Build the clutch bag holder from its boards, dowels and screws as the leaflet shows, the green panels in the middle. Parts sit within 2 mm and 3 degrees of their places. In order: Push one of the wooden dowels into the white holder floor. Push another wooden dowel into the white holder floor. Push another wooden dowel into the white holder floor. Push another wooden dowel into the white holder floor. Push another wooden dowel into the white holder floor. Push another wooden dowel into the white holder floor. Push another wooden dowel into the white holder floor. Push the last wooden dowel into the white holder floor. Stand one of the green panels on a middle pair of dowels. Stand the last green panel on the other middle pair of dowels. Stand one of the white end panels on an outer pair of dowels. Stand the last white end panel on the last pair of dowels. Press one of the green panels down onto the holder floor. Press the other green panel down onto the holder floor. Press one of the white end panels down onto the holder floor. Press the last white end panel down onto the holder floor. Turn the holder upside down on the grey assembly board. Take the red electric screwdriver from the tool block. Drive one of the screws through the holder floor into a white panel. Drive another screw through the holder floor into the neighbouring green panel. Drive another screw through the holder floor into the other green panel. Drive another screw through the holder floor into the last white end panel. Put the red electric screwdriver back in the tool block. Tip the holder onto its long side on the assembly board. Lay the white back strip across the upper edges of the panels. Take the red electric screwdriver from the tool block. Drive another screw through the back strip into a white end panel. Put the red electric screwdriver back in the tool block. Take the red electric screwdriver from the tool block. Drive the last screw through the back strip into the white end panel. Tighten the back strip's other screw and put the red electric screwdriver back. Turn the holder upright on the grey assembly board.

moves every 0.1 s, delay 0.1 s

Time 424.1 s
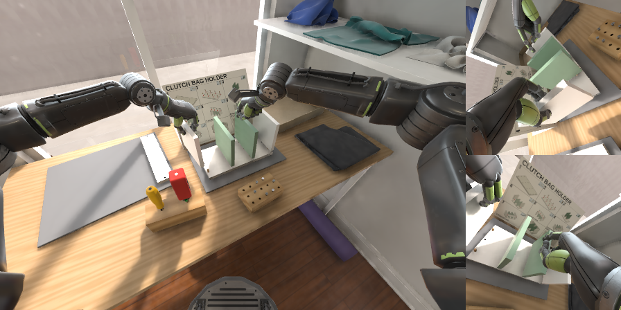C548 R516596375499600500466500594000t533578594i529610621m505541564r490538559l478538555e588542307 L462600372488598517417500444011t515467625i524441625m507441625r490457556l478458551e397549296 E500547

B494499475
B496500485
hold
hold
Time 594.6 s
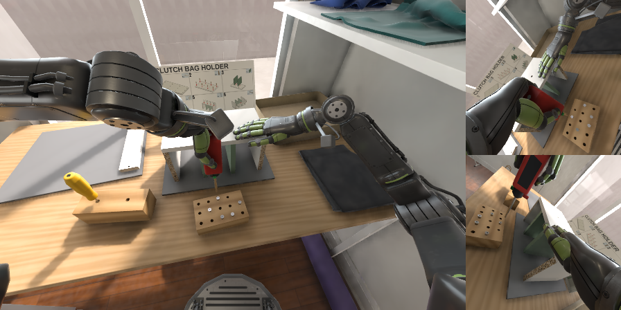C548 R529598346477597508406476523030t555604574i527643597m505655600r482645597l460623585e606590288 L490574317502600500459501409029t536474622i517427625m503434624r488437621l473432609e401529296 E500547

Rr500498503 L500500501
Lr500501500
Rr500498502
Rr500497503 L500502501
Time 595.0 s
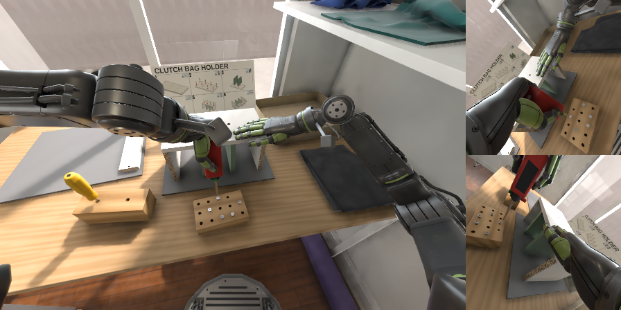C547 R529598346477597508406476523030t555604574i527643597m505655600r482645598l460623585e606590288 L490575317503600500459501409029t536474622i517427625m503434624r488436621l473432609e401531296 E500547

L500506499
Rm501470523r500498502 L500508498m500504499r500499500
Ri499490510 L500507501
Rr500499501 L500506503
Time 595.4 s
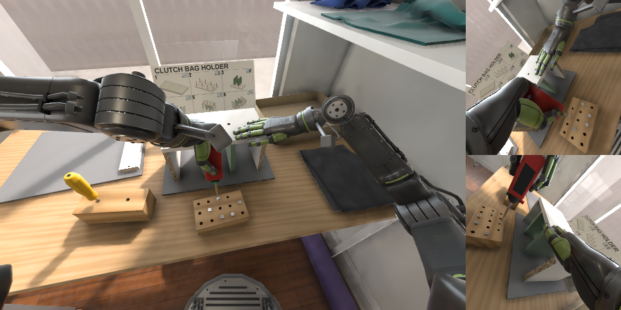C547 R529598346477597508406476523030t555604574i527643597m504654601r482644599l460623585e606590288 L490578316503600500459501409029t536474622i517427625m503434624r488436621l473432609e401532296 E500547

L499506503
L499506502r500501500
Rr500499500 L499508501
Ri500490509r500499500 L500509501
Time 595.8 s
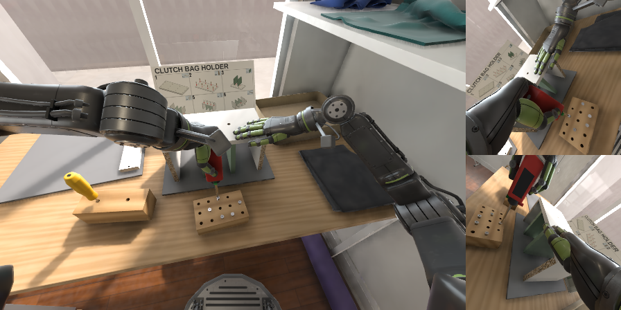C547 R529598346477597508406476523030t555604574i526643598m504654601r482644599l460623585e606590288 L490579317504600500459502409029t537474622i517427625m503434624r488436621l473432609e401533297 E500547

Rr500499500
Ri500491509r500499499 Lr500499500
Rm502471523r501499499
Rr501500498 L498506501
